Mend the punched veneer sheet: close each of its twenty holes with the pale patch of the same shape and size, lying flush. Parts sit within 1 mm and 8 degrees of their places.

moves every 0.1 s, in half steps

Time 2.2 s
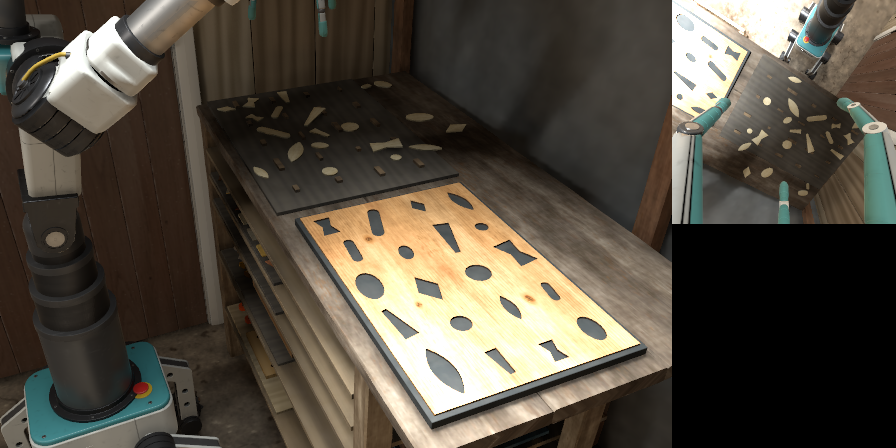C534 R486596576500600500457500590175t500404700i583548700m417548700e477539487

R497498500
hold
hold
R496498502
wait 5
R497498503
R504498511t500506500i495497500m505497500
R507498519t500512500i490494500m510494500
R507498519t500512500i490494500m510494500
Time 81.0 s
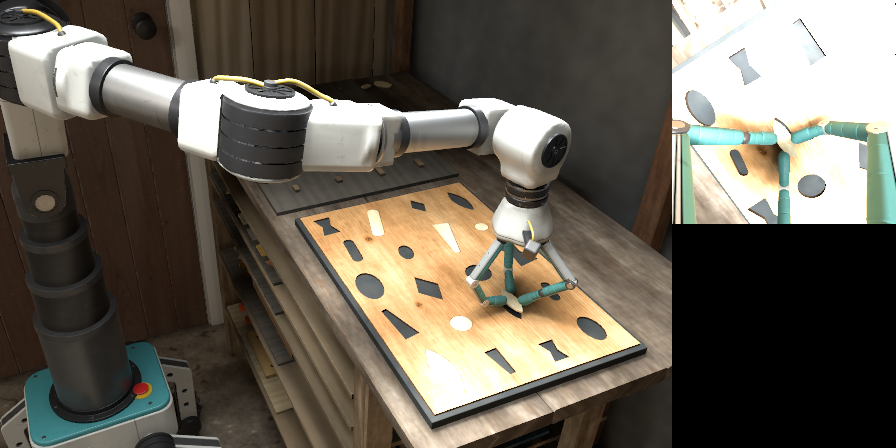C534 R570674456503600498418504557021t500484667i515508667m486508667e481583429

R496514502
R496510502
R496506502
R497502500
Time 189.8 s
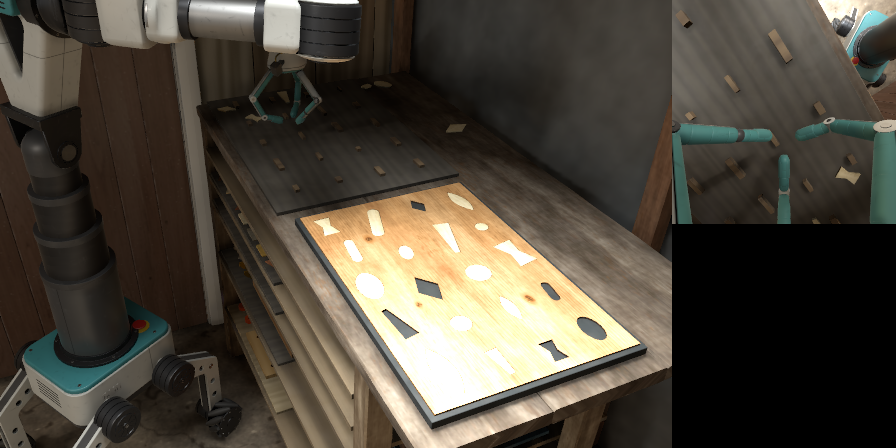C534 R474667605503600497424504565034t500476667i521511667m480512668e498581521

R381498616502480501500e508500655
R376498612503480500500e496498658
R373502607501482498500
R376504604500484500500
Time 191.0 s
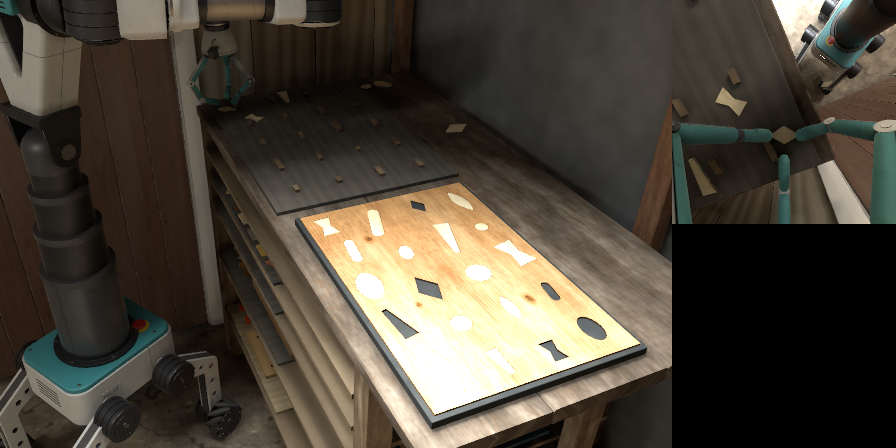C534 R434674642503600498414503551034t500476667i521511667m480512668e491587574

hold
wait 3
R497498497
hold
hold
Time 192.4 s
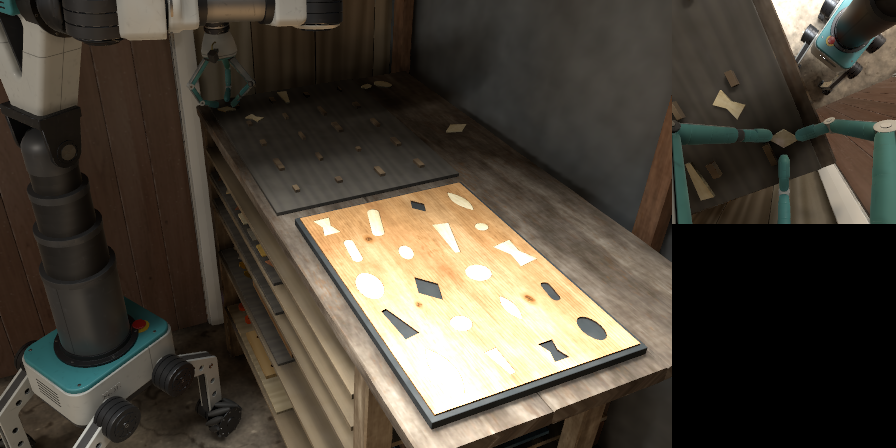C534 R434675641503600498414503551034t500476667i521511667m480512668e491587574

R497520497
R497516500e500502500
R497510500
R498504499
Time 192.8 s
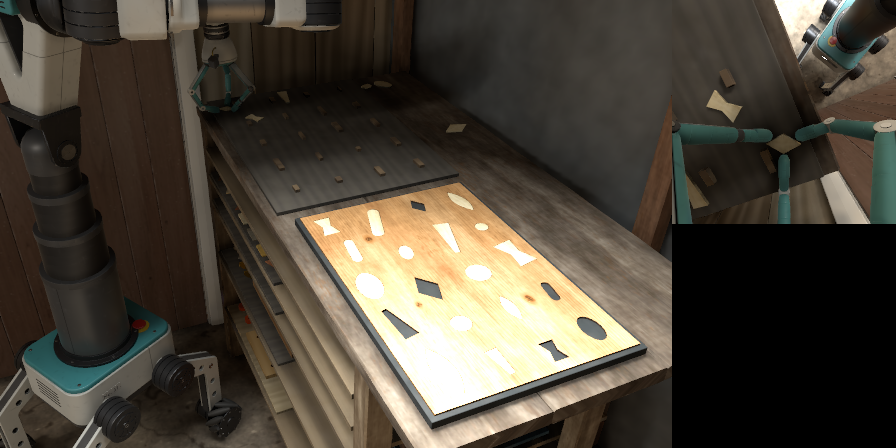C534 R434678641503600498413504550034t500476667i521511667m480512668e490588575

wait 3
R497498500
R497500500
hold
hold
Rm499500500
hold
Ri500501500
Rt500502500i498499500m502499500
Rt500504500i496498500m504498500
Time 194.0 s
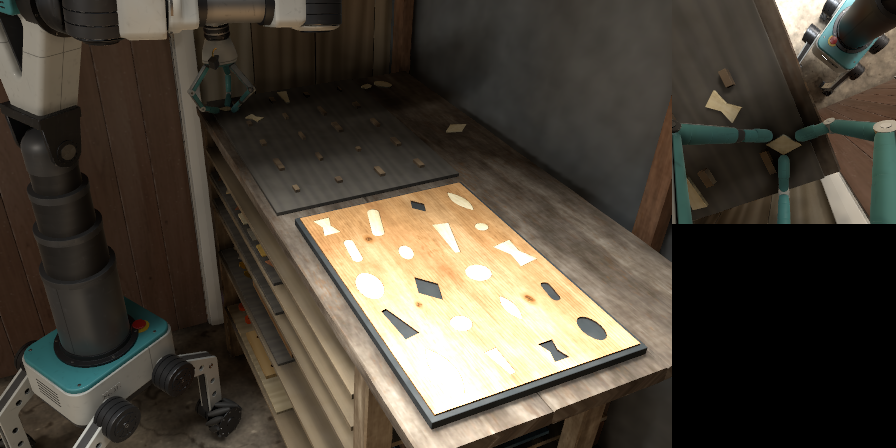C534 R434679641503600498413504550032t500478667i519511667m481511667e491588575

Rt500504500
Rt500504500i496498500m504498500
Rt500504501i496498501m504498501
Rt500504500i500500501m500500501
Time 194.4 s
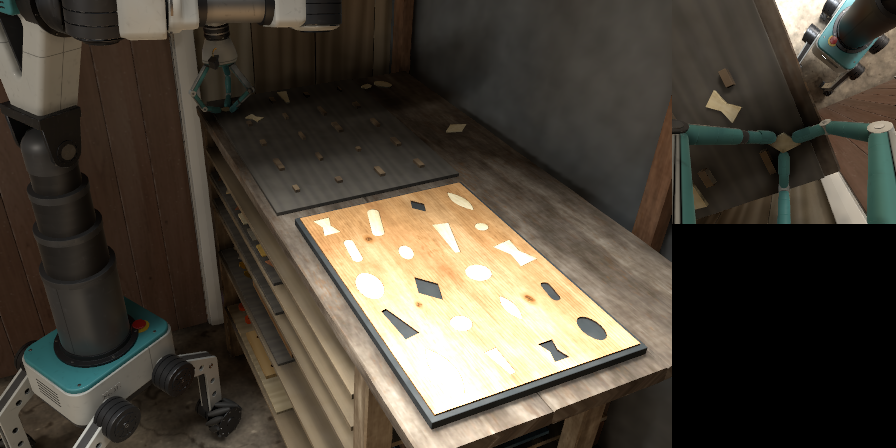C534 R434679641503600498413504550023t500482668i516509668m484509668e491588575

Rt500501499i498499499m502499499
Rt500502497i495497496m505497496
Rt500502498
Rm505497498
Rt500503499i495498498
Rt500504498i494498497m506497497
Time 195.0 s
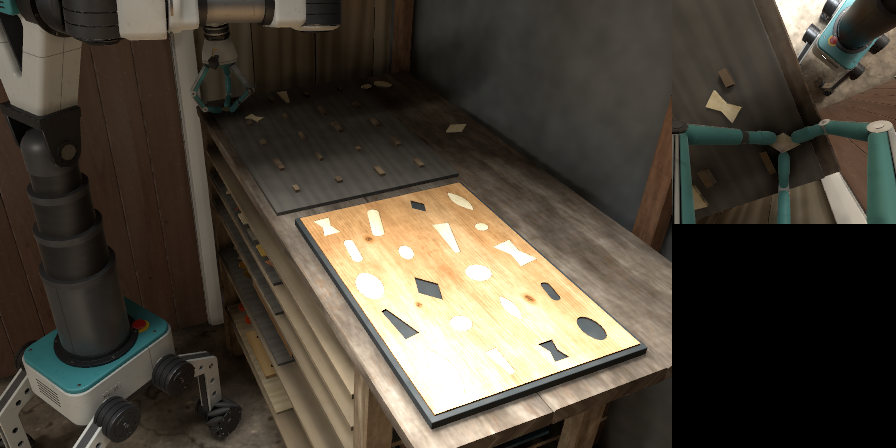C534 R434679641503600498413504550023t500482666i516508667m484509667e490588575

Ri493498497m507496497
hold
hold
R497490500m506497497
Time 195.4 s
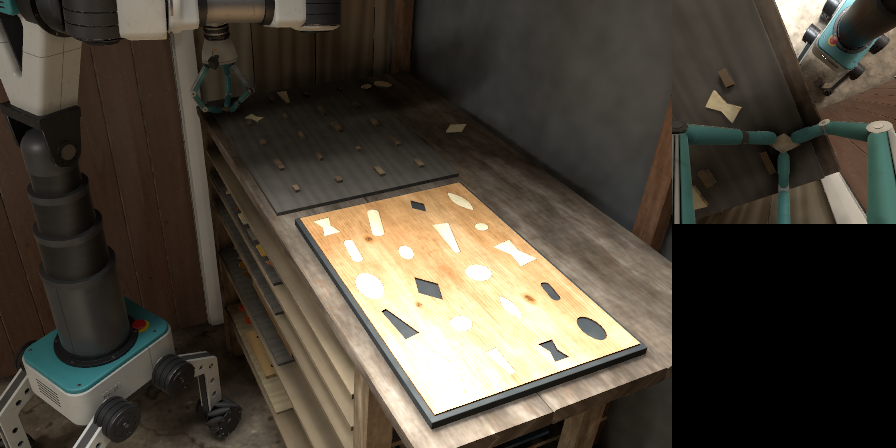C534 R434679641503600498413504550023t500482666i515508667m484509667e490588575

R500480500i494498497
R509462502501502498500t500503499m506498498
R525450498501504498500i495498498
R564448487500512500500
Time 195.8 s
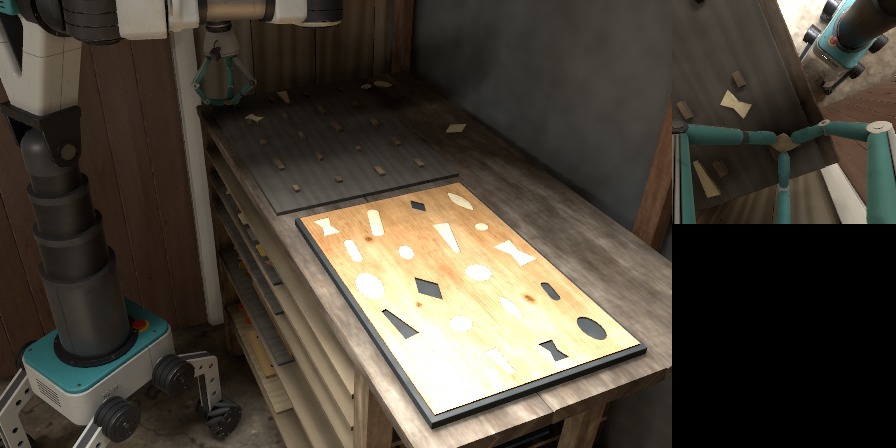C534 R437673641504600498414504551023t500483666i515508667m484509667e491586573

R603456467500520500500t500502499i495499498m505497497
R630470448500526500500
R634480431500528500500e533486367
R629490418500530500500e524488365
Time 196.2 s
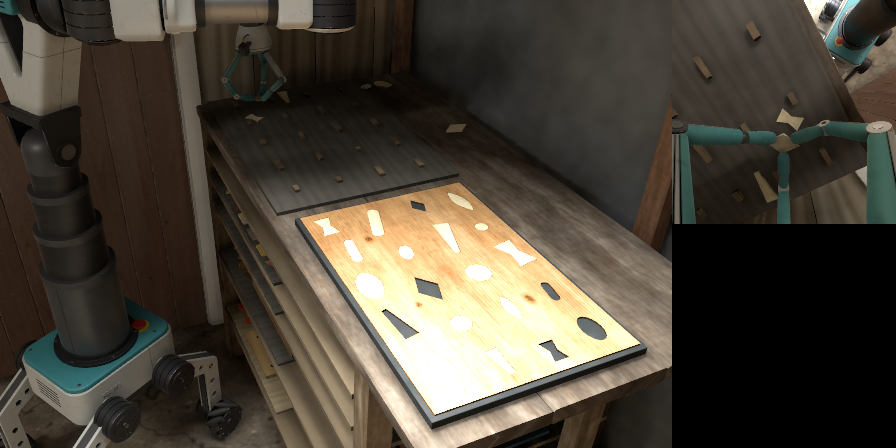C534 R458668632503600498423503563023t500483666i515509667m484509667e497582555

R623494410500530500500i496499498m506498497e517488361
R616496402500530500500
R613496397498530499500
R609496393498532499500
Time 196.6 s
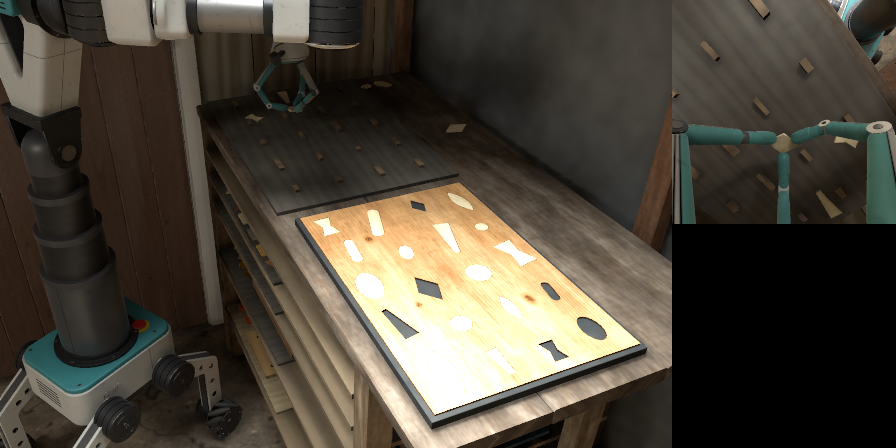C534 R479668615502600498435503576023t500483666i515509667m484509667e499581531

R604498389498532499500
R599498385498532499500
R598498381498530499500
R595498378498530499500
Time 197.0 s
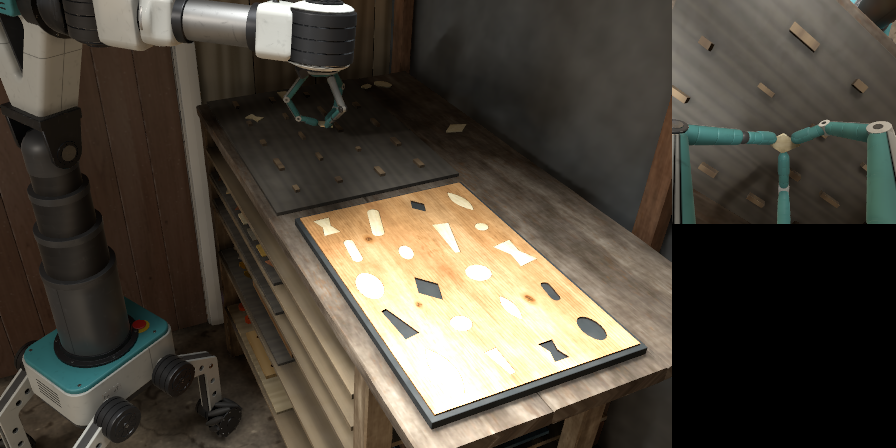C534 R497668595501600497451503587023t500483666i515509667m484509667e495581509

R592498376498530499500
R587496375498530499500
R586496373498530499500
R584496372498532499500
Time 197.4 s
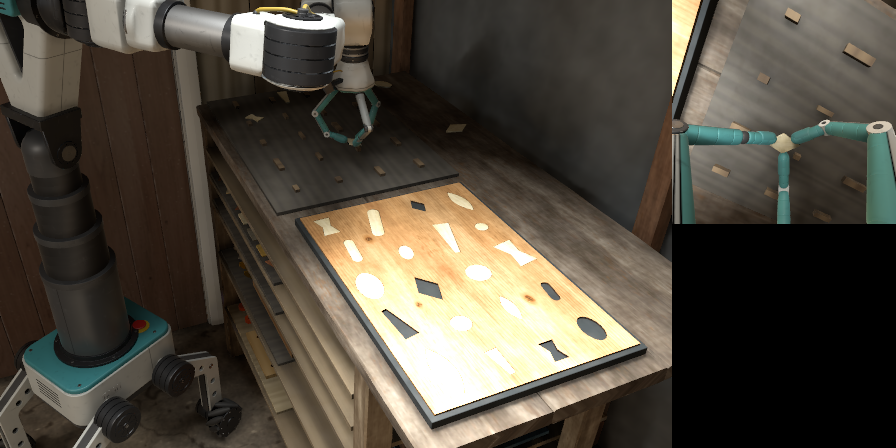C534 R512668574501600497467503594023t500483666i515509667m484509667e488581490

R583498371498532499500
R583498371498530499500
R581498369498530499500
R581500369501526498500t500501500
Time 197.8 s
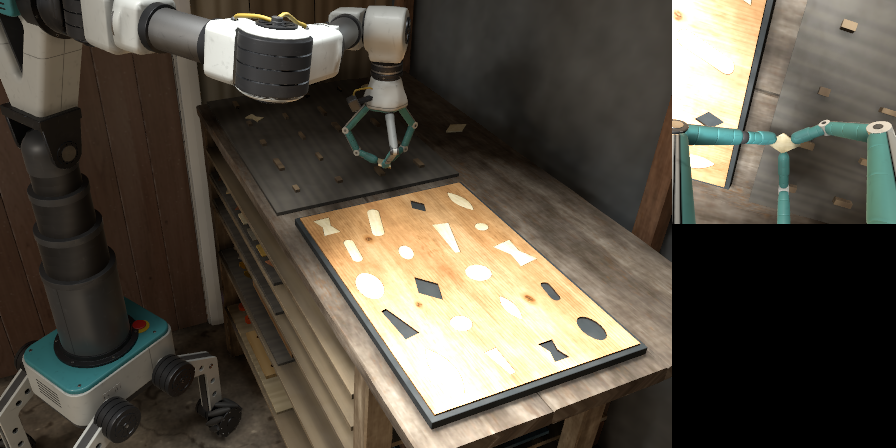C534 R527668551500600496485504599023t500483666i515509667m484509667e479580478

R577500371501524498500
R570506383498516499500
R558510402498510499500
R538518435498506499500t500501500i497500499
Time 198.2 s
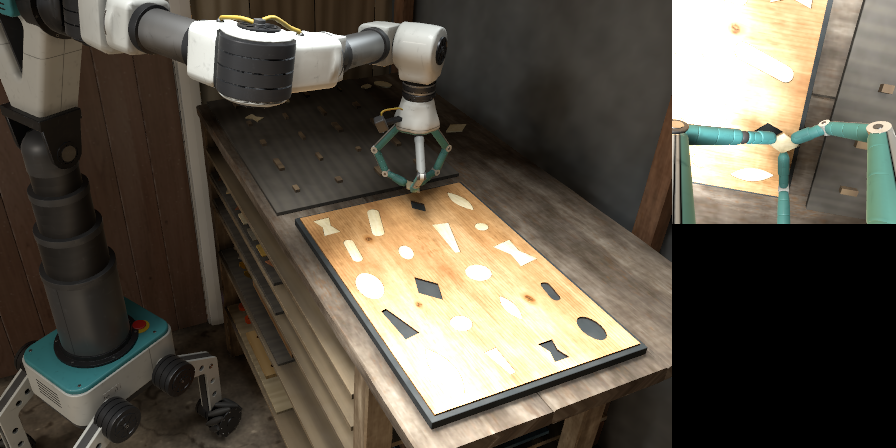C534 R539669532500600497494503600023t500482667i515509667m484509667e474578471

R521522460t500500501i498500499m505499497
R506522481t500501500
R501516493t500501499m505498498
R498508499
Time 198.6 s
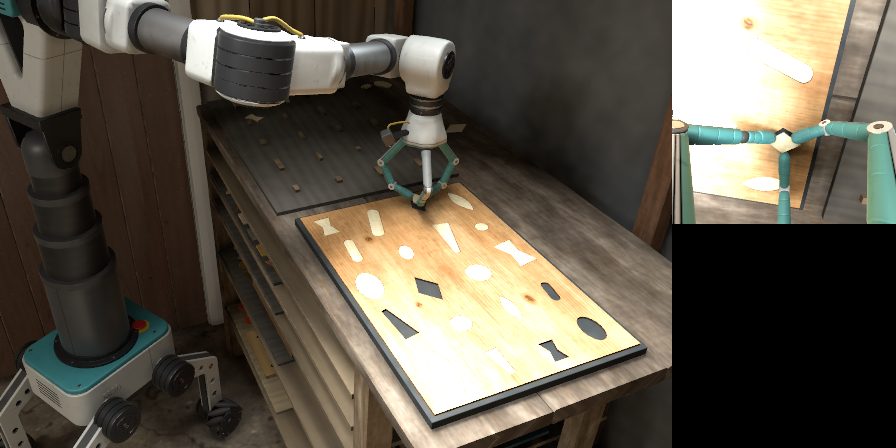C534 R541673528500600496496504600023t500482667i515509667m485509666e474578471

hold
Rm504498498
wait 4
R496496502
hold
hold
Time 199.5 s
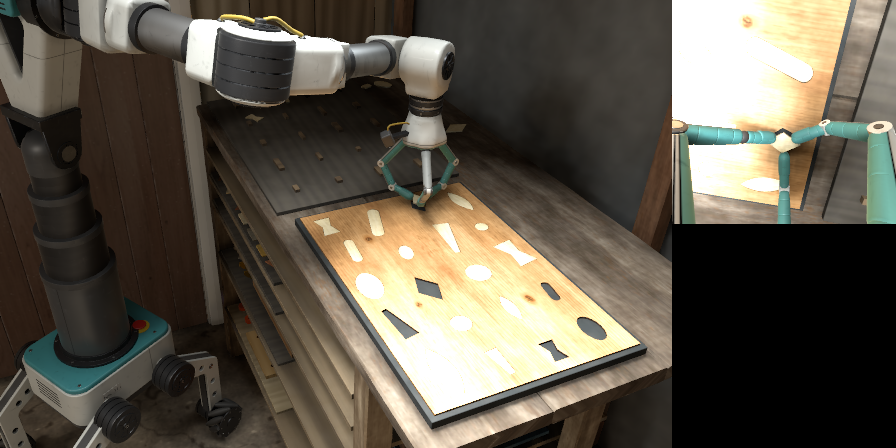C534 R541674528500600496496504600023t500482667i515509667m485509666e474578471

hold
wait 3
R498500499500494500500
R498502499500488500500
R498506499500482500500
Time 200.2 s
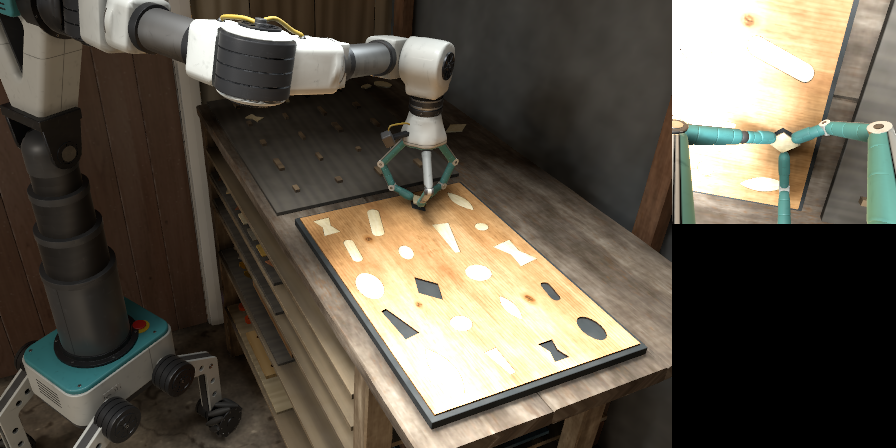C534 R541674528500600496493504600023t500482667i515509667m485509666e474578471

R497506500500482500500
R497508500
R497508500
R498508499
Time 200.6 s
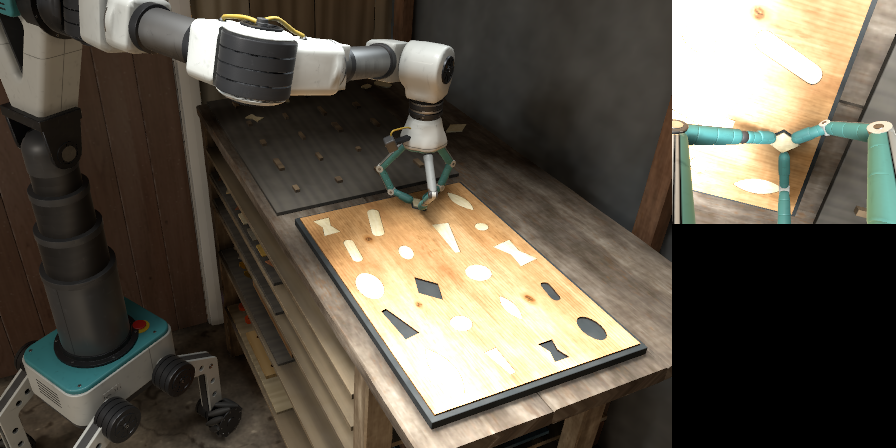C534 R542676528500600496485504599023t500482667i515509667m485509666e474578471

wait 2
Rt500502499i497500499m504497499
Ri496499499
Rt500503499
R497502500i496499498m504496498
hold
